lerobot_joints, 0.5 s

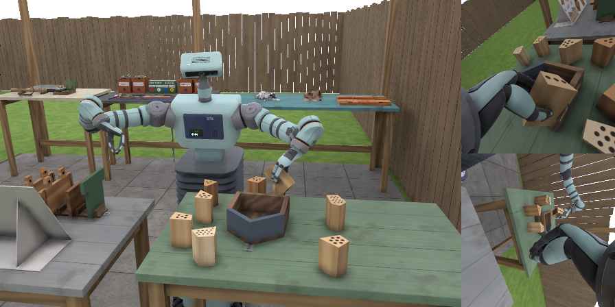R joints 68 73 -27 95 137 -87 -50, 567 -244 1047, 52 11 -85, -20 98 0, 0, tips 13 36 104, 18 44 105, 3 42 105. L joints 66 62 -14 61 128 -116 21, 600 376 982, -26 -23 -94, -84 53 10, 37, tips 13 -14 104, 17 -64 105, 3 -64 105. Torso joints 177. Base. Camera 1934 417 1491, -94 -15 -30, -15 99 -2
{"right_j1.pos": 68.1, "right_j2.pos": 73.2, "right_j3.pos": -27.4, "right_j4.pos": 95.0, "right_j5.pos": 137.3, "right_j6.pos": -87.3, "right_j7.pos": -50.4, "right_grip.pos": 0, "right_thumb_x.pos": 12.5, "right_thumb_y.pos": 35.8, "right_thumb_z.pos": 103.9, "right_index_x.pos": 17.8, "right_index_y.pos": 43.8, "right_index_z.pos": 104.9, "right_middle_x.pos": 3.4, "right_middle_y.pos": 41.9, "right_middle_z.pos": 104.7, "left_j1.pos": 66.2, "left_j2.pos": 61.8, "left_j3.pos": -14.4, "left_j4.pos": 61.2, "left_j5.pos": 128.1, "left_j6.pos": -115.6, "left_j7.pos": 21.1, "left_grip.pos": 46, "left_thumb_x.pos": 13.2, "left_thumb_y.pos": -14.0, "left_thumb_z.pos": 104.5, "left_index_x.pos": 17.1, "left_index_y.pos": -63.6, "left_index_z.pos": 105.1, "left_middle_x.pos": 3.4, "left_middle_y.pos": -64.0, "left_middle_z.pos": 105.2, "t1.pos": 177.2, "forward.pos": 0.0, "left.pos": 0.0, "turn_left.pos": 0.0}

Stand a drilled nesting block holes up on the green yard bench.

{"right_j1.pos": 68.2, "right_j2.pos": 73.2, "right_j3.pos": -27.4, "right_j4.pos": 95.0, "right_j5.pos": 137.3, "right_j6.pos": -87.3, "right_j7.pos": -50.3, "right_grip.pos": 0, "right_thumb_x.pos": 13.3, "right_thumb_y.pos": 38.7, "right_thumb_z.pos": 102.9, "right_index_x.pos": 17.8, "right_index_y.pos": 41.6, "right_index_z.pos": 104.1, "right_middle_x.pos": 3.5, "right_middle_y.pos": 41.4, "right_middle_z.pos": 104.5, "left_j1.pos": 35.8, "left_j2.pos": 66.7, "left_j3.pos": 7.5, "left_j4.pos": 62.5, "left_j5.pos": 145.8, "left_j6.pos": -98.6, "left_j7.pos": 31.2, "left_grip.pos": 28, "left_thumb_x.pos": 13.8, "left_thumb_y.pos": -27.5, "left_thumb_z.pos": 102.3, "left_index_x.pos": 16.9, "left_index_y.pos": -54.3, "left_index_z.pos": 103.3, "left_middle_x.pos": 3.6, "left_middle_y.pos": -58.8, "left_middle_z.pos": 104.1, "t1.pos": 177.0, "forward.pos": -0.1, "left.pos": 0.0, "turn_left.pos": 0.0}
